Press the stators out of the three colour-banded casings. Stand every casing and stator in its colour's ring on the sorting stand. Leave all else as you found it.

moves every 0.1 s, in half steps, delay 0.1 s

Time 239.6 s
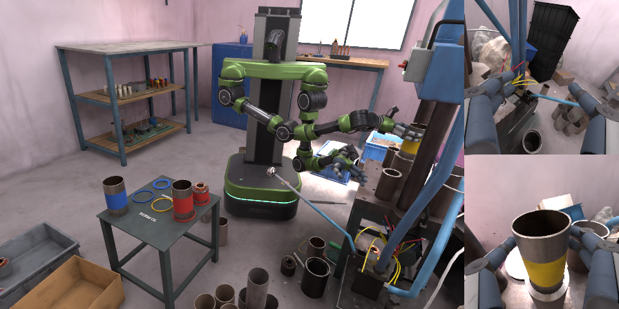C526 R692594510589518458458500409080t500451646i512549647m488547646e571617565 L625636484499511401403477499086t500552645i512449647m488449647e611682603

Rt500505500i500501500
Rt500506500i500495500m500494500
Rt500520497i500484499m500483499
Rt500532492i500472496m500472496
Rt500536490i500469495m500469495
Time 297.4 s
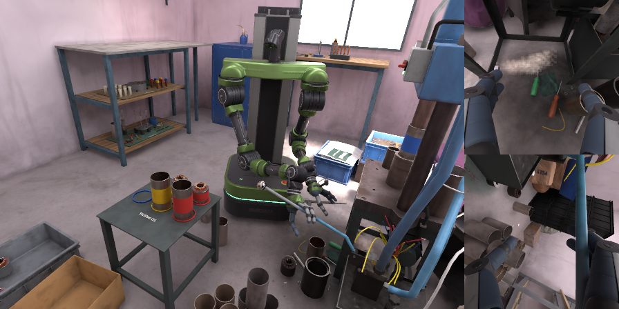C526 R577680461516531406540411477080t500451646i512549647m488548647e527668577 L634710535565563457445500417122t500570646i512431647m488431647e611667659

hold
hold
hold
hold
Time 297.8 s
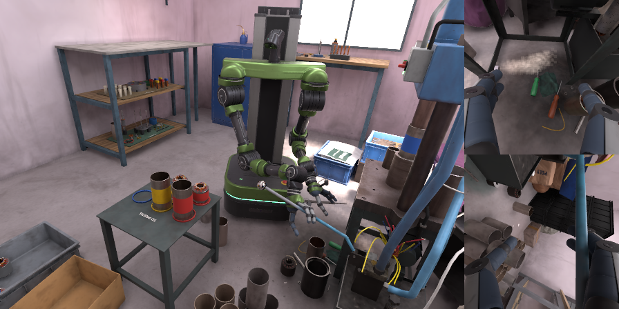C526 R577680461516531406540411477080t500451646i512549647m488548647e527668577 L634710535565563457445500417122t500570646i512431647m488431647e611667659

hold
Ri500475499
hold
hold
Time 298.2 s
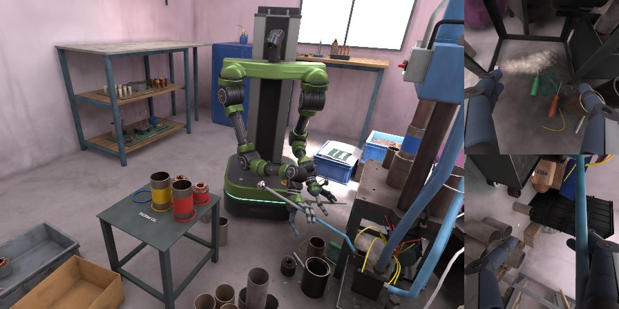C526 R577680461516531406540411477080t500451646i512549647m488548647e527668577 L634710535565563457445500417122t500570646i512431647m488431647e611667659

hold
hold
hold
hold
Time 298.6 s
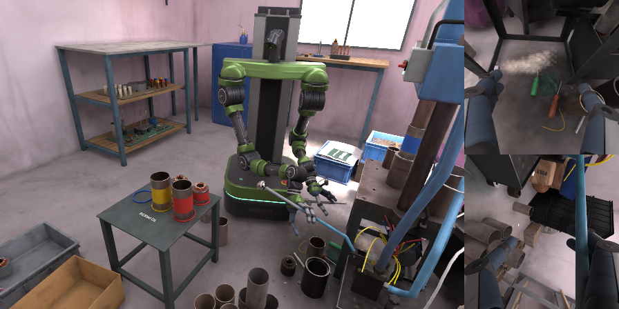C526 R577680461516531406540411477079t500451646i512548646m488548647e527668577 L634710535565563457445500417122t500570646i512431647m488431647e611667659

hold
Ri500477500
hold
hold
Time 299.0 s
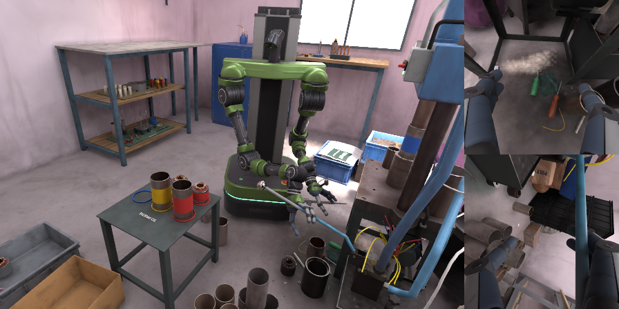C526 R577680461516531406540411477079t500451646i512548646m488548647e527668577 L634710535565563457445500417122t500570646i512431647m488431647e611667659

hold
hold
hold
Ri500478500
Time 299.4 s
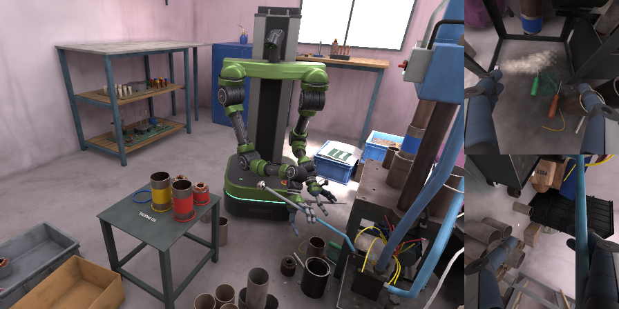C526 R577680461516531406540411477079t500451646i512548646m488548647e527668577 L634710535565563457445500417122t500570646i512431647m488431647e611667659

hold
hold
hold
hold
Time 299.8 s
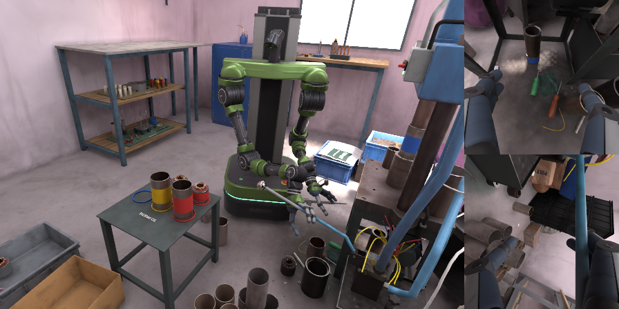C526 R577680461516531406540411477079t500451646i512548646m488548647e527668577 L634710535565563457445500417122t500570646i512431647m488431647e611667659

hold
hold
R502496496
R515468490
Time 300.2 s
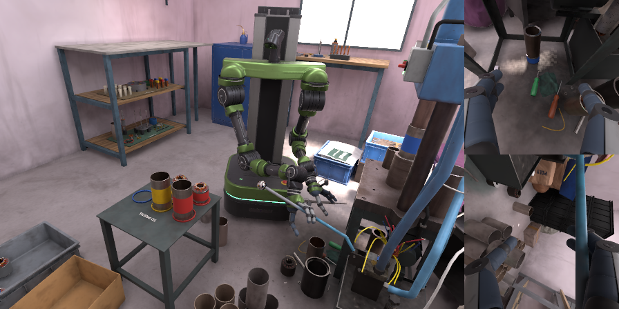C526 R577680461516531406540411477079t500451646i512548646m488548647e527668577 L634710535565563457445500417122t500570646i512431647m488431647e611667659

R527442483i500479500
R534430479
R539424476i500485500m500499501
R543424475i500491500
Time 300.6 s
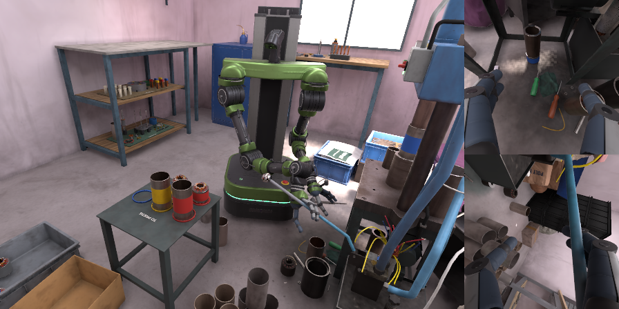C526 R580674459516532406540412477075t500451646i512540647m488547647e531665574 L634710535565563457445500417122t500570646i512431647m488431647e611668659

R534440483i500499500
R521462492i500513500m500501499
Ri500517500m500501499
Ri500516500
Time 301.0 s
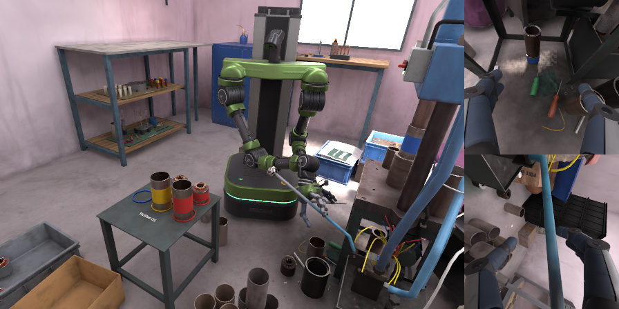C526 R586663455516532407541412476071t500451646i512532647m488547647e536659568 L634710534565563457445500417122t500570646i512431647m488431647e611668659

hold
hold
hold
hold
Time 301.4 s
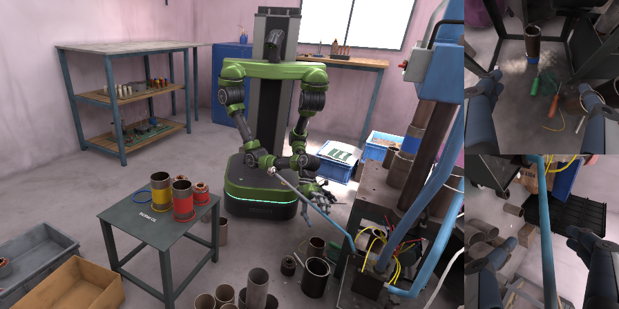C526 R587663455516532407541412477079t500451646i512547647m488548647e536659568 L634710535565563457445500417122t500570646i512431647m488431647e611667659

R500500500
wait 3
R514476492 L505522485511494495500t500496500i500503500m500504500
R528452485 L513544468524488492500t500489500i500511500m500512500
R541432479 L532560445535474488500t500489500
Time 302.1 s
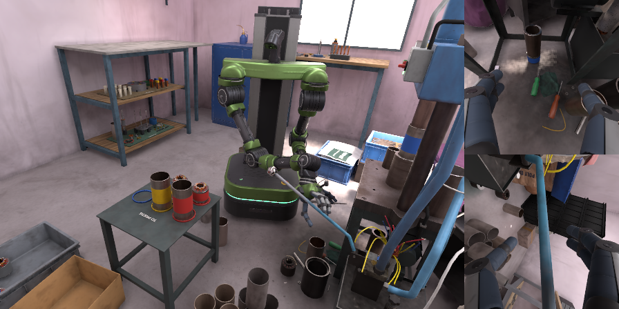C526 R588661455516532407541412477079t500451646i512547647m488548647e537658568 L634711534566563460446503416118t500568646i512433647m488433647e611668658

R545426477 L554562431538460488500t500489500i500510500m500511500
R548428475 L583552425530452491500t500490500i500510500m500510500
R550430474 L604542425517450497500t500496500i500502500m500503500
R548436475 L621534434503458501500t500484500i500512500m500512500
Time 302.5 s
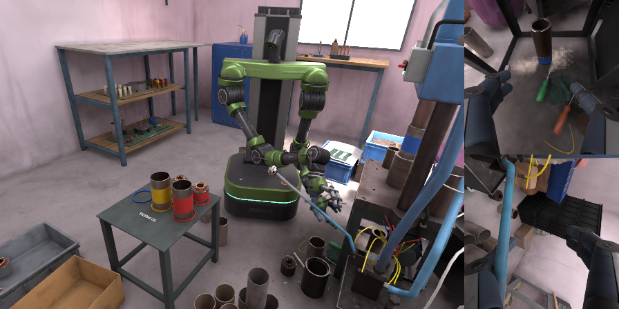C526 R595651451516532407541412476081t500449645i512547647m488548647e543650562 L643721523576564486465522409091t500555646i512446647m488447647e610678637

R545442477 L629534443490466504500t500497500i500503500m500503500
R533456484t500506501 L634536454478478502500m500502500
Rt500509501 L634540466469486500500i500499499
Rt500512502 L621536479465494496500
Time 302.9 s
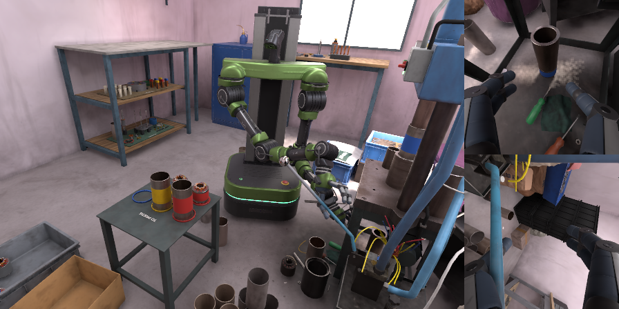C526 R599645448516533407542412476087t500443644i512547647m488548647e547642558 L663727514576565497482517403081t500549646i512450647m488451647e607682618

R511482495t500513502 L601530489466500495500
Rt500515502 L564520497475502494500
Rt500516502 L534510502
Rt500517502 L513502501
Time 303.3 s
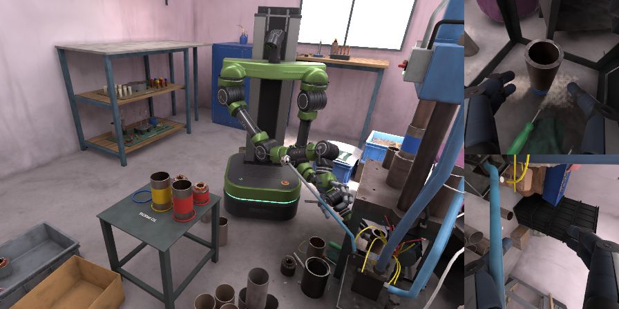C526 R600644448516533407542412477086t500444644i512547647m488548647e548642558 L679732511577562488483502401083t500551646i512450646m488451647e606682614

Rt500518502
Rt500518502
Rt500517502
Rt500516502
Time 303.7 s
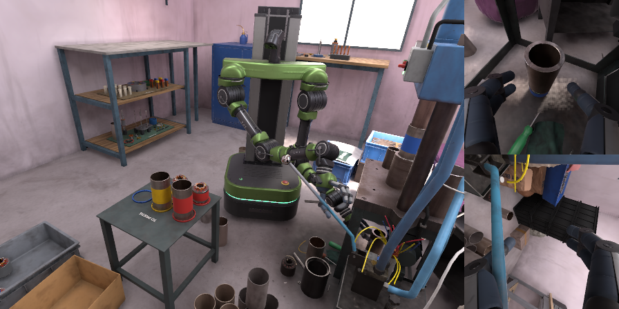C526 R600645448516533407542413477081t500449645i512547647m488548647e548642558 L680732511578562487483500401083t500551646i512450646m488451647e606682614

Rt500516501
Rt500515501
L504504500
L517514497
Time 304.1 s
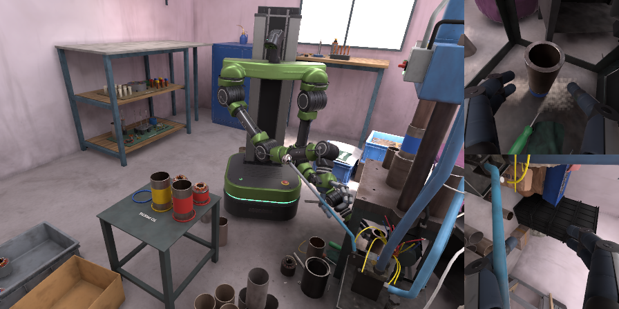C526 R600645448516533407542413477079t500452646i512547647m488548647e548642558 L680732511578562487483500401083t500551646i512450646m488451647e606682614

L530522495
Rt500513501 L538528493
L541530493
L543532494
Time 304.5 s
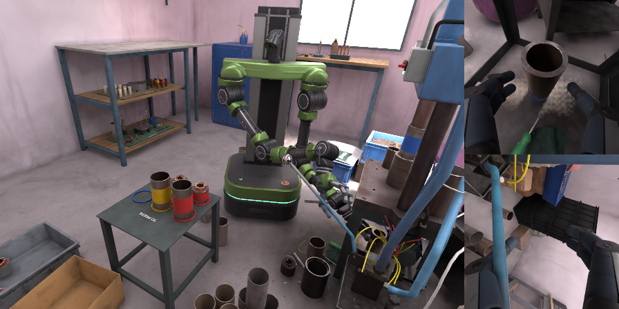C526 R600645447516533407542413477078t500452646i512547647m488548647e548642558 L684736511578562487483500401083t500551646i512450646m488451647e607683612

Rt500512501 L541528493
L533524496
L524516497
hold
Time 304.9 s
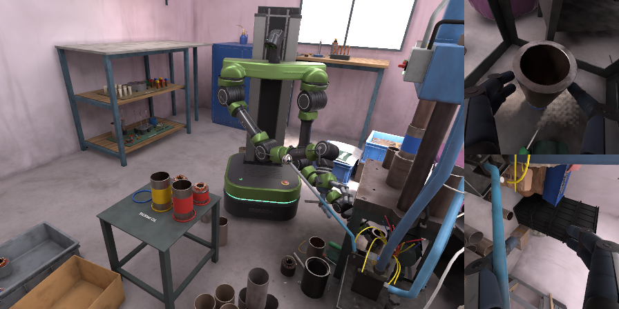C526 R600645447516533407542413477079t500452646i512547647m488548647e548642558 L690741509578562487483500401083t500551646i512450646m488451647e609683607

Rt500512501
hold
Rt500511501 Lt500496500i500506501m500504500
hold
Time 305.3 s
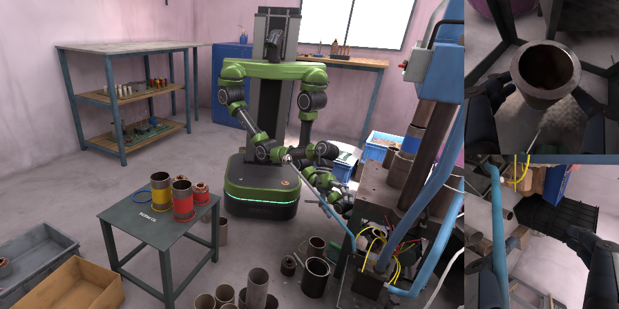C526 R600645447516533407542413477079t500452646i512547647m488548647e548642558 L691742509578562487483500401083t500551646i512450646m488451647e610683606

Li500505500
Lt500496500i500504500m500505500
Lt500496500i500504500
Li500505500m500505500
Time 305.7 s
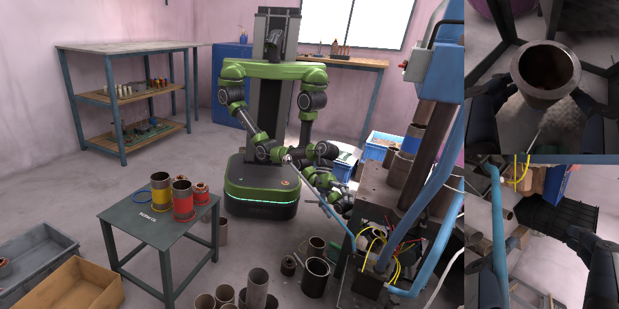C526 R600645447516533407542413477079t500451646i512547647m488548647e548642558 L691742509578562487483500401073t500546646i512456647m488455647e610683606

Lt500496500i500505500m500505500
Rt500511501 Lt500496500i500505500m500505500
Lt500500499i500500499m500505500
Lt500496499i500503499m500503499
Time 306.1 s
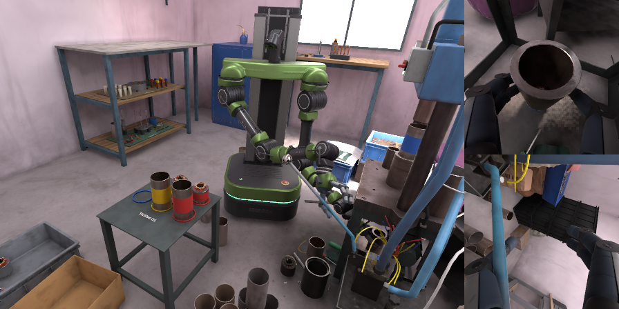C526 R600645447516533407542413477079t500451646i512547647m488548647e548642558 L691742509578562487483500401066t500543646i512460647m488460647e610683606

Rt500510501 Lt500482497i500514498m500513498
Lt500468492i500525495m500523495
Lt500463489i500529494m500528494
Rt500510500
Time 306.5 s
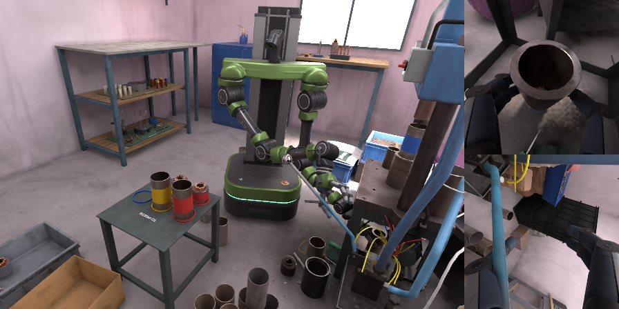C526 R600645447516533407542413477079t500451646i512547647m488548647e548642558 L692742509578562487483500401062t500541645i512461646m488461646e610683606

Lt500464489i500531493m500530493
hold
hold
hold
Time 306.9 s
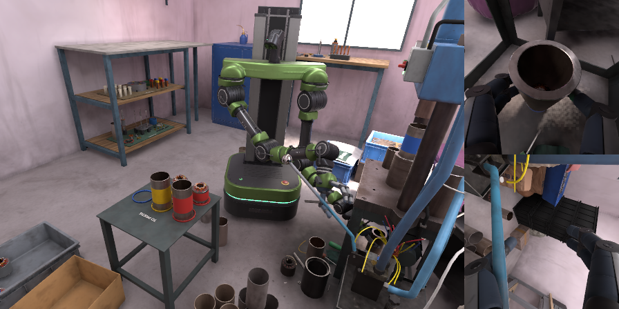C526 R600645447516533407542412477079t500451645i512547647m488548647e548642558 L691742509578562487483500401062t500540645i512461646m488461646e610683606

hold
hold
hold
Rt500511502
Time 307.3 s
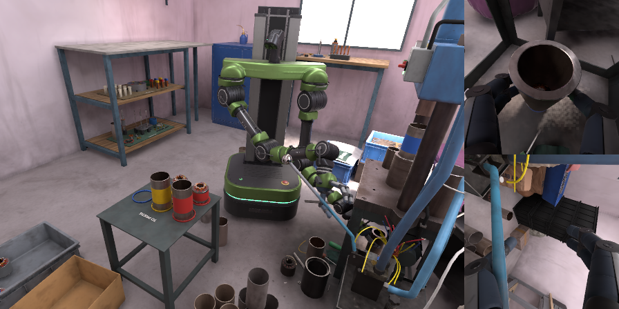C526 R600645447516532407542412477079t500451645i512547647m488548647e548642558 L691742509578562487483500401062t500540645i512461646m488461646e610683606

hold
hold
hold
hold
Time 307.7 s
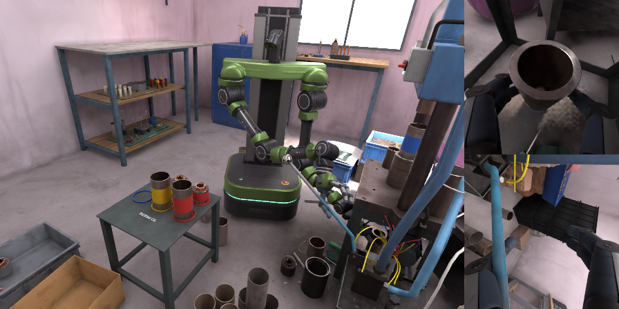C526 R600645447516533407542412477080t500450646i512547647m488548647e548642558 L691742509578562487483500401062t500540645i512461646m488461646e610683606

Rt500512501
hold
hold
hold
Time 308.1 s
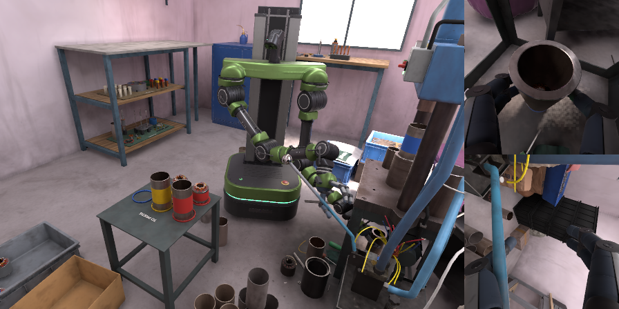C526 R600645447516533407542412477080t500450646i512547647m488548647e548642558 L691742509578562487483500401062t500540645i512461646m488461646e610683606

Rt500512501
hold
hold
hold
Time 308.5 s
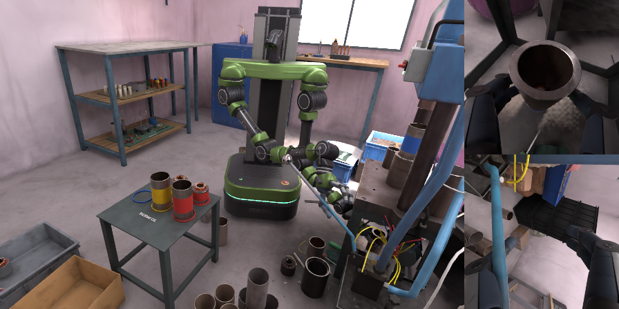C526 R600645447516533407542412477080t500450646i512547647m488548647e548642558 L691742509578562487483500401062t500540645i512461646m488461646e610683606

hold
Rt500512501
hold
hold
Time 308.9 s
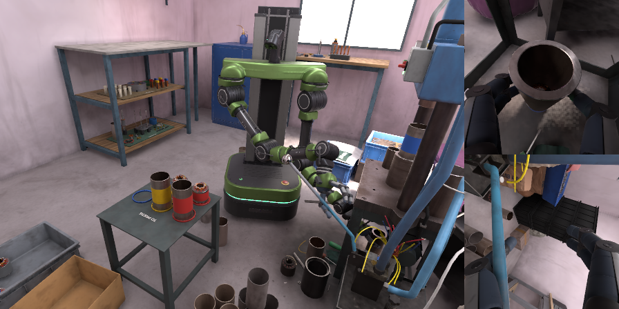C526 R600645447516533407542412477080t500451646i512547647m488548647e548642558 L691742509578562487483500401062t500540645i512461646m488461646e610683606

hold
Rt500513501 L498488501
L498476501
Rt500513500 L500460500
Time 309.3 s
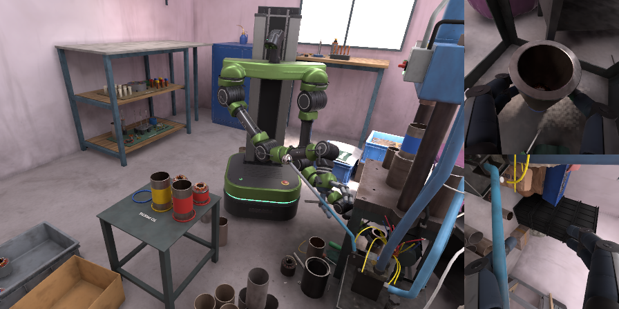C526 R600645447516533407542412477080t500451646i512547647m488548647e548642558 L691742509578562487483501401062t500540645i512461646m488461646e610683606

L507446503499498498500
L540444527503490493500
Rt500511501 L566456560510482489500
Rt500510501 L563494593518474496500
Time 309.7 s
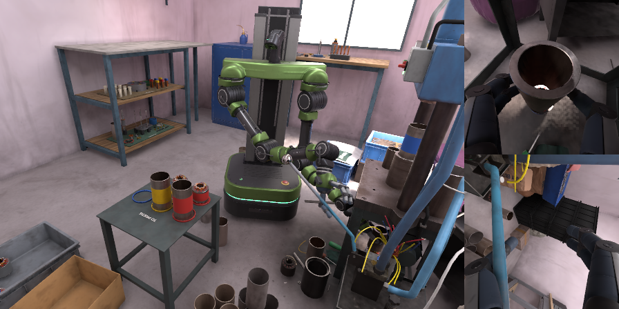C526 R600645447516533407543413477078t500453645i512547647m488548647e548642558 L693737510578562488484501401062t500540645i512461646m488461646e609683607

L526524606522474510500
Rt500510501 L459540589524480527500
Rt500510501 L400536558523492540500
L358514518518504548500
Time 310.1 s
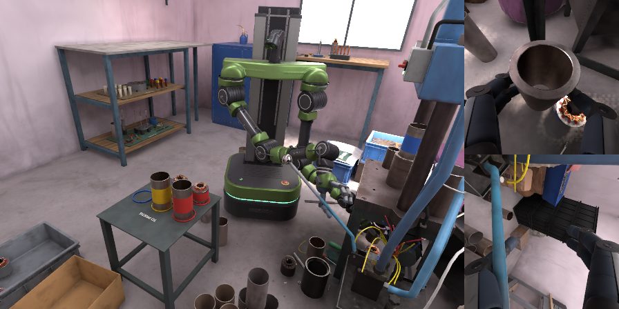C526 R600645447516533407543413477078t500452645i512547647m488548647e548642558 L697741527574566507498513401062t500540645i512461647m488461646e608683609

Rt500510501 L338494493515512550500
L333472475509520549500
Rt500509501 L334456465508524547500
L336438461504530545500
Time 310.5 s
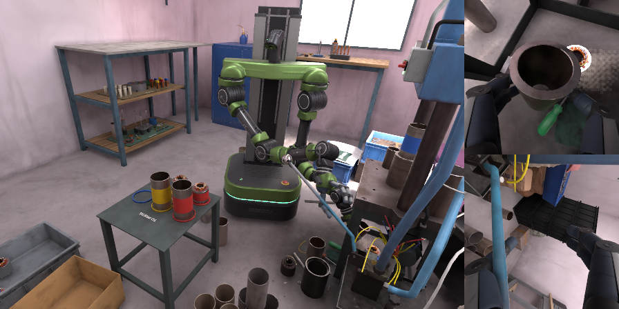C526 R600645447516533407542412477079t500452645i512547647m488548647e548642558 L673742527555583509487519403062t500540645i512461647m488462646e605682615

L341424460504532545500
L347410463500534542500
L356396465499534540500
L365384469497534540500
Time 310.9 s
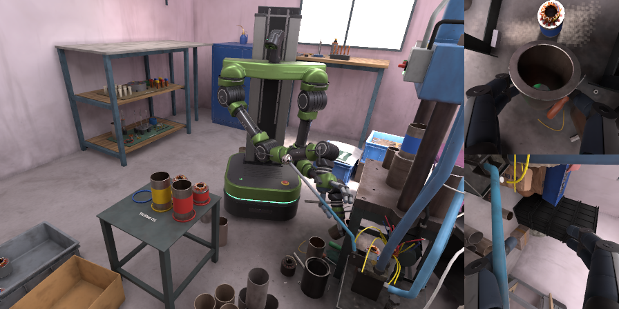C526 R600645447516533407542412477079t500451645i512547647m488548647e548642558 L648732521536593503467516407062t500540645i512461647m488462647e605682617

L375370470496534538500
L389358473493534538500
L402346476490534537500
L422336480486532535500
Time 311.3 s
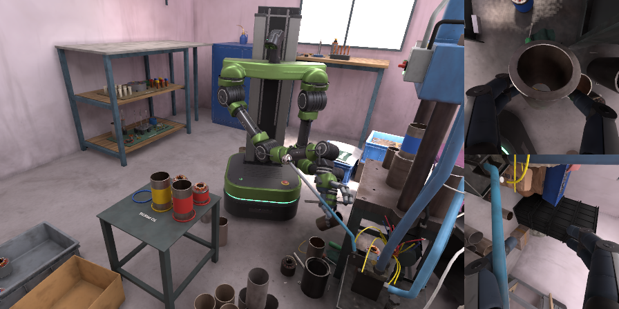C526 R600645447516533407542412477079t500451645i512547647m488548647e548642558 L628713516516599496448505415062t500540645i512461647m488461647e607682614

L439328482484530531500
L462322481479528527500
L483318480476526522500
L507318477470526516500
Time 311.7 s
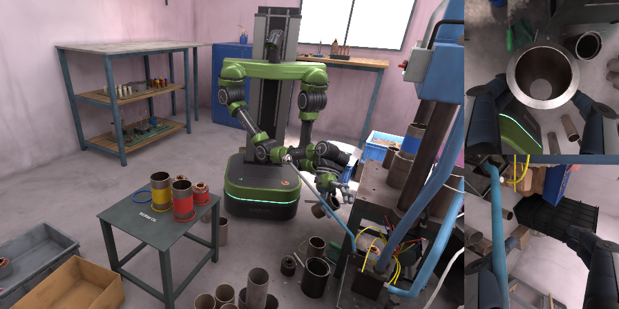C526 R600645447516533407542412477079t500451645i512547647m488548647e548642558 L619688513499599486436488424061t500540645i512461647m488463647e610683604

Rt500509502 L524322473467524511500
L541328467462526503500
L553334460457526496500
Rt500511501 L566342451455526488500
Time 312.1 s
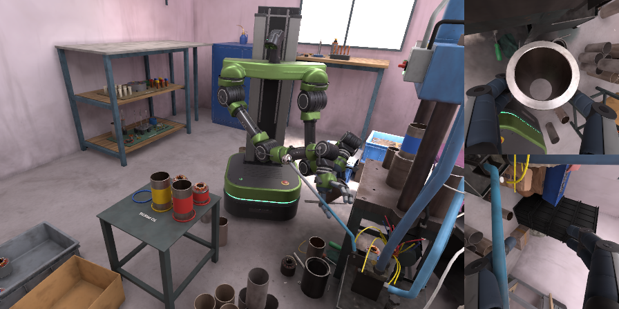C526 R600645447516533407542412477081t500449646i512547647m488548647e548642558 L623662507490595469427472437061t500540645i512460647m488462647e617680588

L574350442452526480500
Rt500512501 L584364434449524471500
L591378427447522460500
Rt500512501 L607406426449516449500
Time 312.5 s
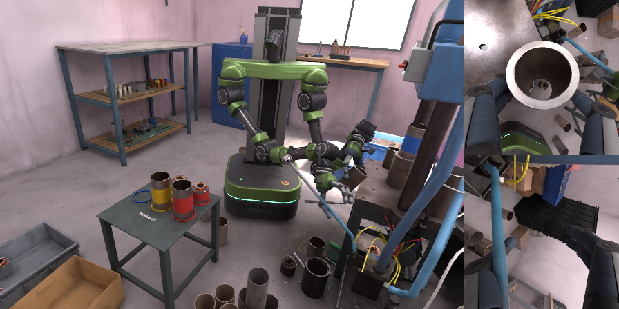C526 R600645447516533407542412477080t500450646i512547647m488548647e548642558 L635640497494584447416467457061t500539645i512460647m488462647e629673573

L617434431453510440500t500465490i500532491m500529492
L616468451465504440500
L602492474477498444500
L578508493487494456500
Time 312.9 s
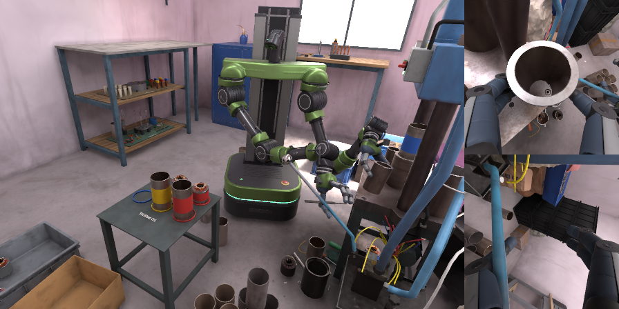C526 R600645447516533407542412477080t500450646i512547647m488548647e548642558 L651631486511570429407482468061t500539645i512460647m488462647e637669567

L558512506494494468500
L534508509
Rt500512500
L503494505500498496500
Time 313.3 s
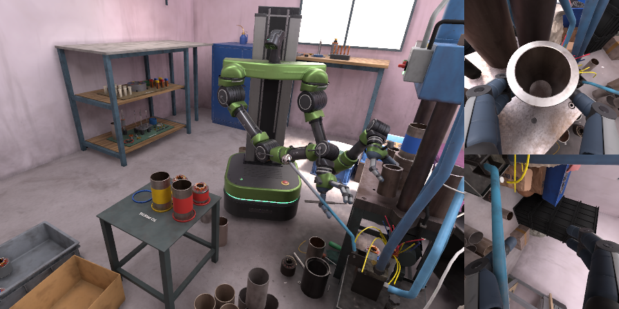C526 R600645447516533407542413477080t500450646i512547647m488548647e548642558 L662633484526562426406499466061t500539645i512460647m488462647e637670570

hold
hold
Rt500510501
L498496504
L499508506
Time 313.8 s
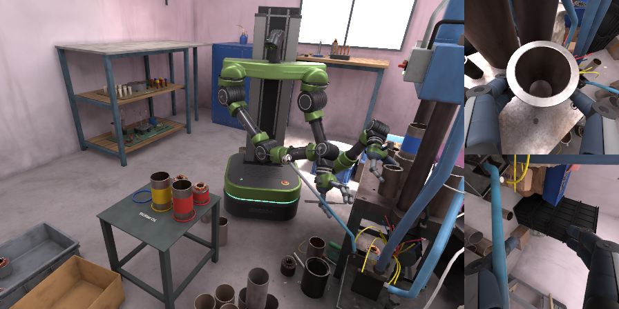C526 R600645447516533407542412477078t500452645i512547647m488548647e548642558 L663634485527562427406501466061t500540645i512460647m488462646e636670570

Rt500510501 L499516506
Rt500510501 L499520506
Rt500509501 L498516504
L498510504
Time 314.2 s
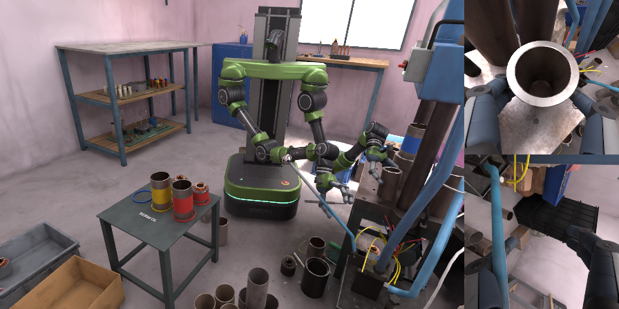C526 R600645447516533407542412477079t500452645i512547647m488548647e548642558 L663637485527562427406501466061t500540645i512460647m488462646e635672572

L498510501t500482497i500517497m500515497
Lt500499500i500500501m500500501
Lt500501500i500498500m500499500
Lt500502500i500497500m500497500
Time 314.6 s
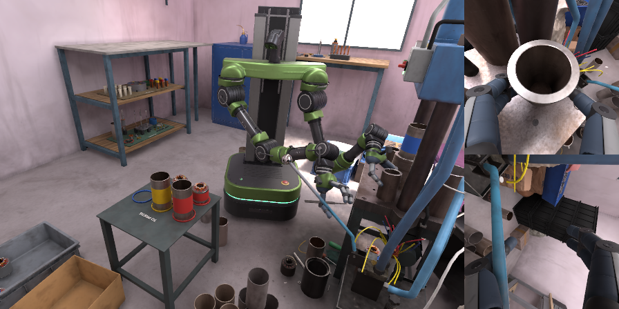C526 R600645447516532407542412477079t500451645i512547647m488548647e548642558 L663639484528561426406501466062t500541645i512460647m488462646e634673574

Lt500503500i500496500m500496500
Lt500505500i500495500m500494500
L499500503i500497499
hold
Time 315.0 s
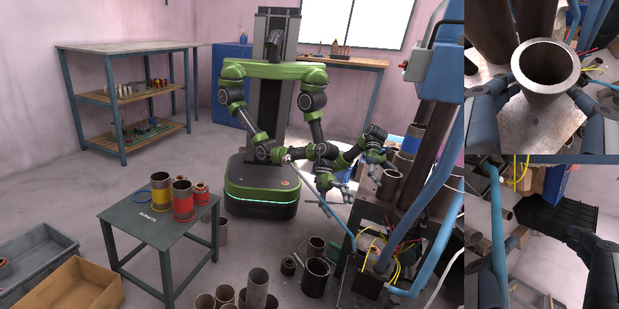C526 R600645447516532407542412477079t500451645i512547647m488548647e548642558 L663639485528562426406501466070t500544645i512456647m488458647e633673574

Lt500501501
hold
hold
Rt500509502 Lt500499500
hold
hold
Rt500511501
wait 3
Rt500511501 L499496503
L500494504
Rt500512501
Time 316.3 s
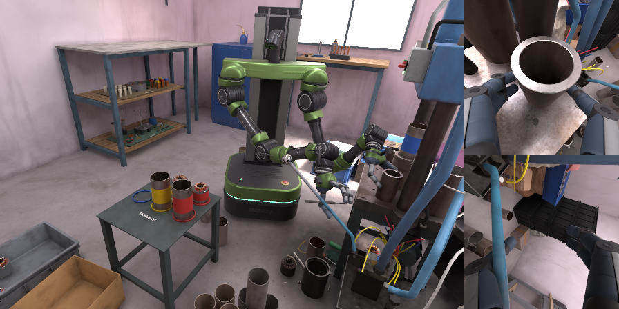C526 R600645447516532407542412477080t500450646i512547647m488548647e548642558 L663640485527562426406501466074t500546645i512455646m488455647e633673574

hold
hold
R491502508t500512500 L494486513t500504500i500496500m500496500
R471526518 L490474525t500506500i500494500m500494500
R445564532 L483456541
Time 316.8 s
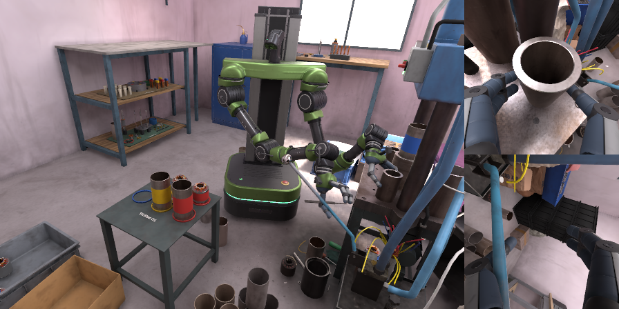C526 R600645448516532407542412477079t500451646i512547647m488548647e547642558 L663639485527562426406501466075t500547645i512454646m488454647e634673574

R430588546 L477446557498502501500
R427580572t500505501 L468452574495510508500
R435552600t500500501i500501500m500501500 L462472583492518517500
R455500620501502494500t500485500i500508500m500507500 L450504571482530528500
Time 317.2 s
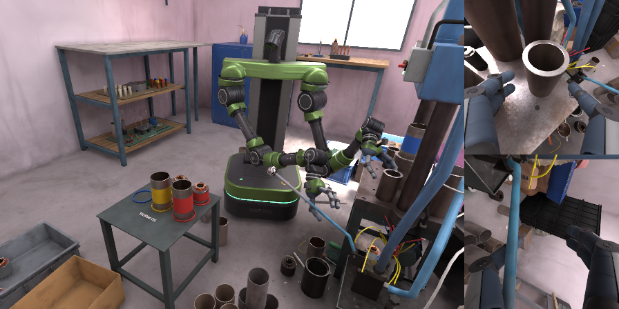C526 R591656454517532407541412477069t500461646i512547647m488548647e540655565 L660632493526561425406499467085t500552645i512449646m488449647e636672574

R475452626499500487500t500484499 L439530550470536535500
R505406603499500468500t500486499m500506500 L425540523457536536500
R533372576497498450500 L414538502447530536500
R553352552499498437500 L400532473442520520500
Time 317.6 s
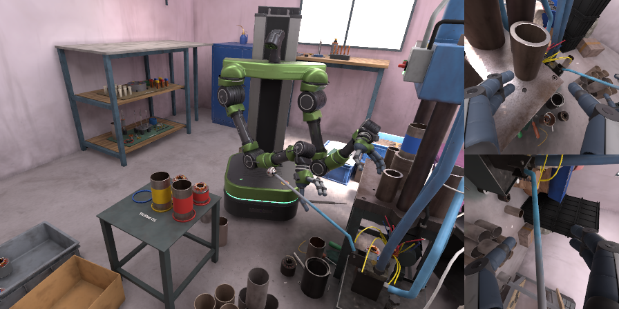C526 R586653473518530407535409478090t500447646i512554647m488554647e534665577 L651634502502553415403480485086t500552645i512449646m488449647e630678587

R564344542500496429500 L393528449442510501500
R569344542506492426500 L402522429451498474500
R573346544510488425500 L421516422462490455500
R577350548515484427500 L455504429477486448500
